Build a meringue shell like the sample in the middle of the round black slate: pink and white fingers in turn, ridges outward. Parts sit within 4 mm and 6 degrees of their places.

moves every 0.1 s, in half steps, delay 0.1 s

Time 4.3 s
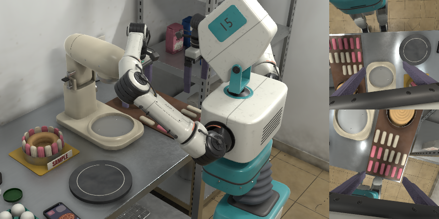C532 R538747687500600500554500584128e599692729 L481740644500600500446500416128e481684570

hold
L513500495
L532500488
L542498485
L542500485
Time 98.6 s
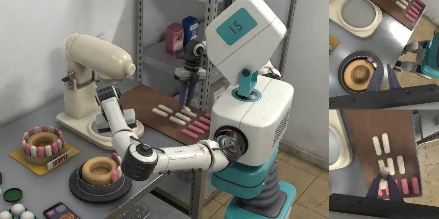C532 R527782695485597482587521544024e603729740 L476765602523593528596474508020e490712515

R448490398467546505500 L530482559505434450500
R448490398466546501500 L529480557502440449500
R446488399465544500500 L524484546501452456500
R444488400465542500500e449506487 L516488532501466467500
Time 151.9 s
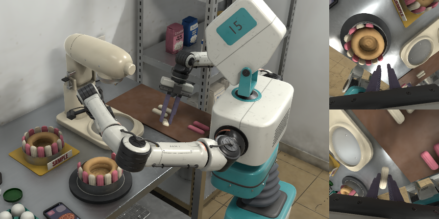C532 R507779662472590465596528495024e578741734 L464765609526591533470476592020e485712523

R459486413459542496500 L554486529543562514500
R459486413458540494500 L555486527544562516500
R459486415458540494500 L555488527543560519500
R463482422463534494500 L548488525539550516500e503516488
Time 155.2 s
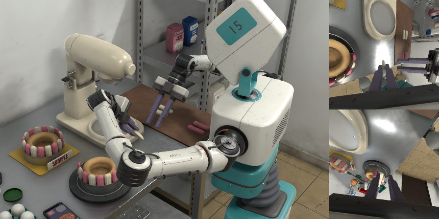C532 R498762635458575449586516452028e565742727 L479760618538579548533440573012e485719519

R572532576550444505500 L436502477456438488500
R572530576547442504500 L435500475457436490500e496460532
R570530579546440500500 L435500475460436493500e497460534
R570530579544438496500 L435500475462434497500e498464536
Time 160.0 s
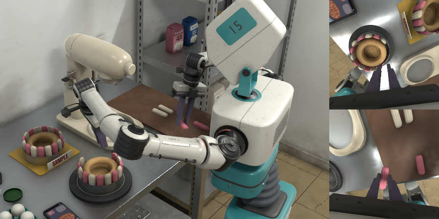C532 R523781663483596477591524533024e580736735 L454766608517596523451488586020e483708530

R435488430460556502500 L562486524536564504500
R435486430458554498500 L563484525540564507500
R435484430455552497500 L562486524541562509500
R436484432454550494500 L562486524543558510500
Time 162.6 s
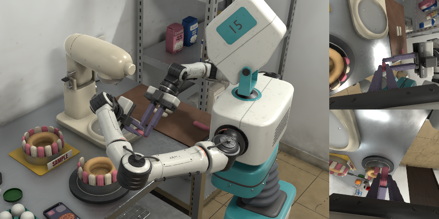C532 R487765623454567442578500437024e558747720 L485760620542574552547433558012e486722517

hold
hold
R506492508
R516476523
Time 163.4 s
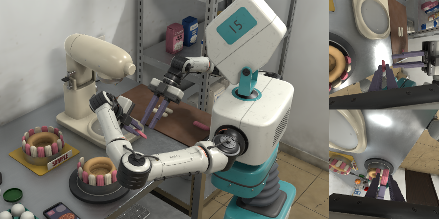C532 R491762636457573447584511447028e565742726 L482760619540577550541436565012e485720518

R513524601543456510500 L449502487464460492500e492466532
R513526603544454505500 L446502486463458494500e494466531
R513526603543452504500 L446502486464456496500e494466533
R513526601540450502500 L446502486466454497500
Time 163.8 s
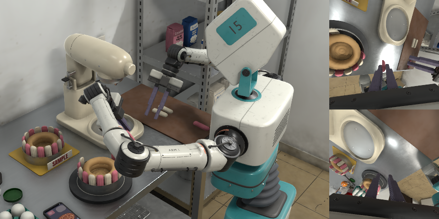C532 R495767659468586460595528484028e570738730 L471760616531587538514456589012e484713526

R511524602538450501500 L444500485467452499500
R513524603537448500500 L444500485468452501500
R513524603535448496500 L446500486470450502500
R513522603534446494500 L446500486471450504500
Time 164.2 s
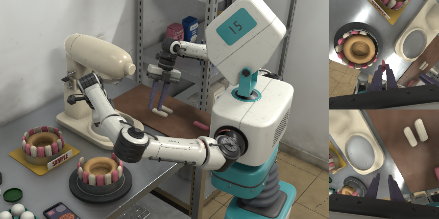C532 R497772679479594473593528524028e572736731 L460760613522594527483477596012e483708531

R513522603534446492500e501480502 L445500484472450505500
R513524601530446489500 L444500485473450509500
R511534593526450489500 L446498486476450510500
R509552577519458490500 L449498487479452511500
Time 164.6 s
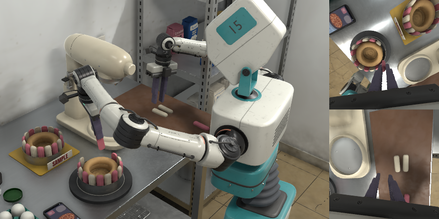C532 R500777701493599490576512565028e573733731 L447760610510599512448495585012e482702540

R507558551514472492500 L458498488483460512500
R503552523507486497500 L470500491489472509500
R501536506 L481500495493482505500
L492500497
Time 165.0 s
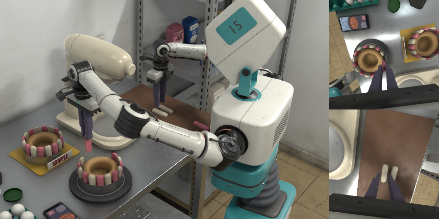C532 R502789713500600500559500581028e574737732 L438760607501600501423500564012e482700548

R498504501
hold
hold
R500508500 L501516502
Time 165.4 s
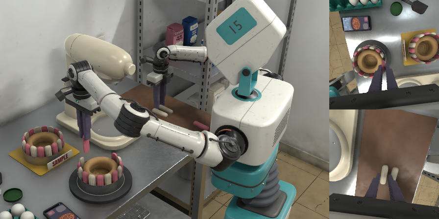C532 R502790713500600500559500581028e574737732 L437760607500600500422500563012e482700548

R502516499 L501536502
R502520499 L500548500
R500520500 L500552500
R500520500 L499552498e497512493
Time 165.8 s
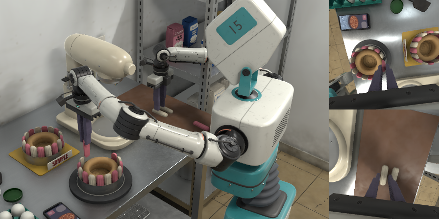C532 R502794713500600500559500581028e574739732 L437768607500600500422500563012e481703546

R500518500 L501552497
R500516500 L499544498
R500514500 L499538498
R500512500 L500528500
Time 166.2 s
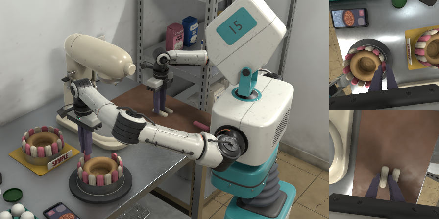C532 R502798713500600500559500581028e574740732 L437778607500600500422500563012e480706546

R500508500 L500518500
R500504500 L500508500
hold
hold
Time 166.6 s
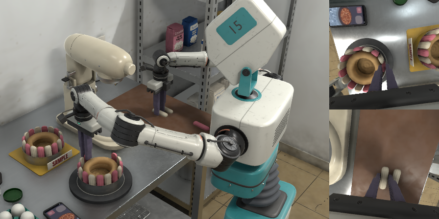C532 R502799713500600500559500581028e575741732 L437782607500600500422500563012e480707545

hold
R500500500500500500496 L500500500500500500508
hold
hold
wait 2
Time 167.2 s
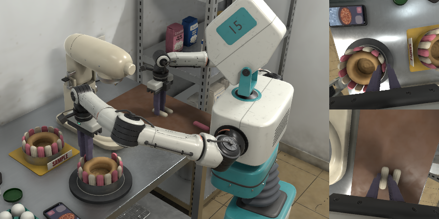C532 R502799713500600500559500581025e575741732 L437782607500600500422500563020e480707545

hold
R500486500 L500486500
R499462498 L500464500
R498440486496508502500 L512448503504512498500
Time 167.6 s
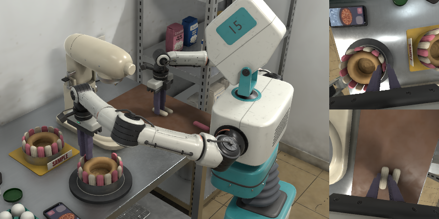C532 R502795713500600500559500581024e574739732 L437778607500600500422500563020e480706545

R496432465492520506500 L533444510512530493500
R492442440486532508500 L551456513519548490500
R490462415480544509500 L562472517526560489500
R487478399474554511500 L567484519530564489500
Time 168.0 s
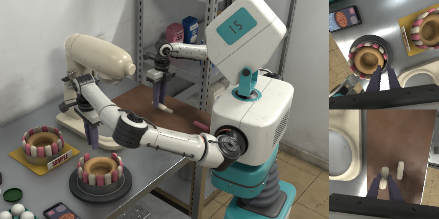C532 R501784703494600492573509568024e574736732 L446769609507599510442496582020e481705541

R486488395470556511500 L570486520533564490500
R486490395466556508500 L570484520534562494500
R488488394463556505500 L570484520538562497500
R488488394462554503500e498516496 L569484519539560501500e509526459
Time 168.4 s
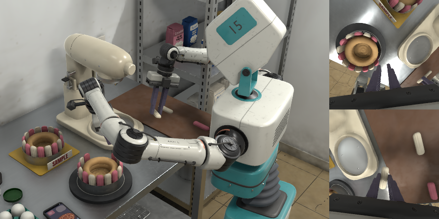C532 R497780677479594473594527521024e573741731 L463765614523592530492471595020e483712528

R486486395461552501500 L569484519542558502500e510526461
R488488394460550498500 L569482519544558505500e510528463
R486486395456550495500 L566484517544554507500
R486486395456548493500 L556486515540546507500
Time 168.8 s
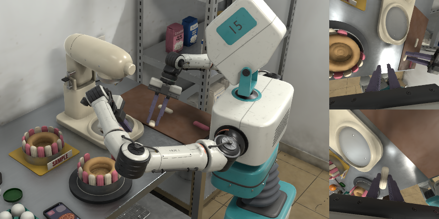C532 R494777654466584457594525475024e571745729 L478761618536581546533443575020e485718520

R486484395455546491500 L544488512533534506500
R486482401457542490500 L527492508521520504500
R486478410462534492500
R483472429472524495500
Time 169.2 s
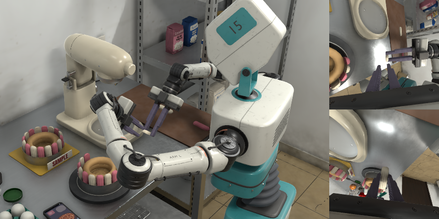C532 R491773632456571445581506442024e565751724 L485760620542574552547433558020e486721517

R481468451483512496500 L500500500500500500500
R481468467493504499500
R484472477
R487480486
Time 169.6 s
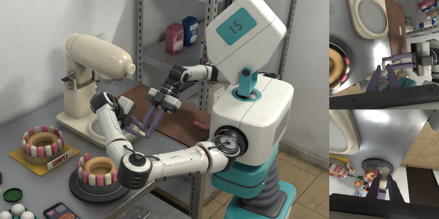C532 R487767623454567442578500437024e558749719 L485760620542574552547433558020e486721517

R495490493498500501500
hold
hold
hold
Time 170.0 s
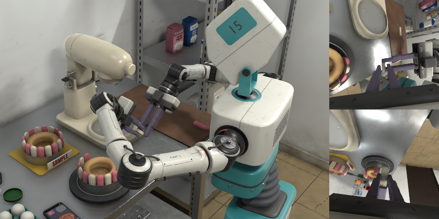C532 R486765622454567442578500437024e557749719 L485760620542574552547433558020e486721517

L500500500500500500491
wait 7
R500500500500500500508
hold
hold
hold
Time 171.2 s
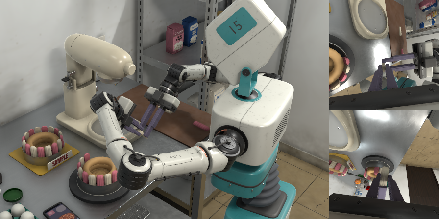C532 R486765622454567442578500437024e557749719 L485760620542574552547433558012e486721517

hold
hold
R507492510502500499500
R520474526503500501500
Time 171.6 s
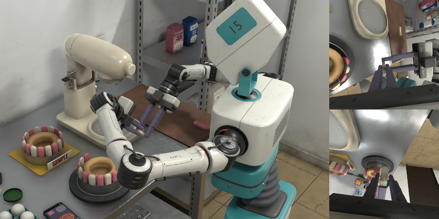C532 R487765623454567442578500437032e558748719 L485760620542574552547433558012e486721517

R540474548512490503500 L493500499496496500500
R559494568529474507500 L481500497487490499500
R570514579543464508500 L469502494477480497500
R575524583547456508500 L457504492470470495500
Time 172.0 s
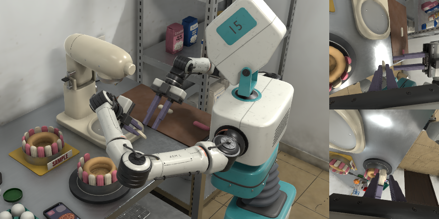C532 R497762635458574447585512448032e566743727 L482760619540578549543437565012e485719519

R576528583548450506500 L448502490464466498500
R577530584547448504500 L446502490463462500500
R577530584545448503500 L443502489464460502500
R577528584543446499500 L443500489465460504500
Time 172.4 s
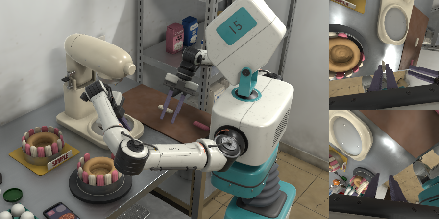C532 R514768653470588463595528490032e577739733 L470760617529588537521457588012e483712527

R576526587542442495500 L443500489467458505500e496462543
R576526587538442492500 L443500489468456507500e500462541
R578526586537442491500 L444498487471456508500
R578526586534440488500e552488515 L443498489472456510500
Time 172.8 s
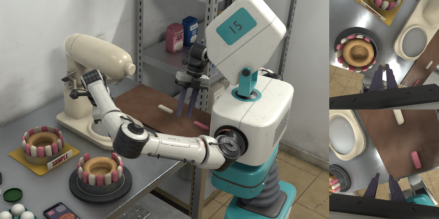C532 R531774672485597481590522538032e588737737 L458760615516596521491481598012e482705537

R573534580530444485500e556484515 L445500489472458512500
R562550569524452485500e549492507 L448500490476460515500
R545558548517466488500 L457498490481466512500
R523558523508484494500 L469498494487476510500
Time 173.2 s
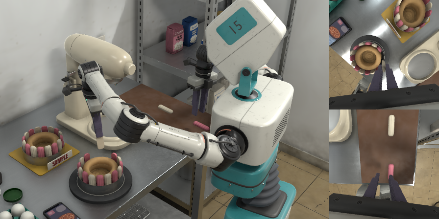C532 R545783688498600497569503572032e600736740 L446760612504600505461497592012e482700546

R508542508503494497500 L481500497492486508500
R501518502 L493500499497494503500
hold
hold
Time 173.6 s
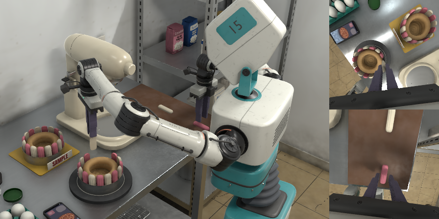C532 R547790690501600500565500576032e601739740 L443760612500600500452500588012e483699548

hold
R500508500 L500518500
R500516500501500502500 L500536500
R500520500 L500548500
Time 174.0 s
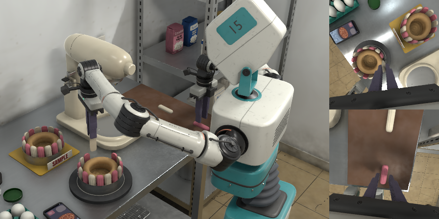C532 R547792690500600500565500576032e602739740 L443763612500600500452500588012e482700548

R500520500 L502552499
R500518500 L502552499
R500518500 L499550498
R500516500 L499546498
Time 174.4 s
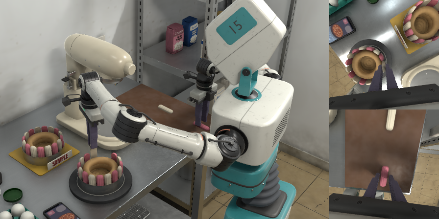C532 R547796690500600500565500576032e602741739 L443774611500600500452500588012e481704547

R500514500 L499540498
R500510500 L500528500
R500508500 L500518500
hold
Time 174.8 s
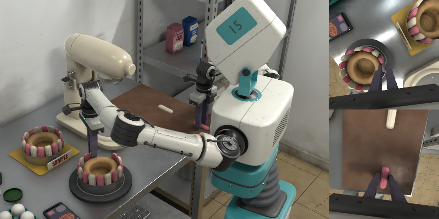C532 R547799690500600500565500576032e603742739 L443781611500600500452500588012e479707546

L500502500
hold
hold
R500500500500498500491 L500500500500500500508
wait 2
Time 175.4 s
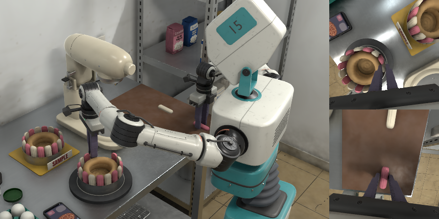C532 R547799690500600500565500576032e603742739 L443782611500600500452500588012e479708546

hold
hold
hold
R500486500500502500500 L500484500
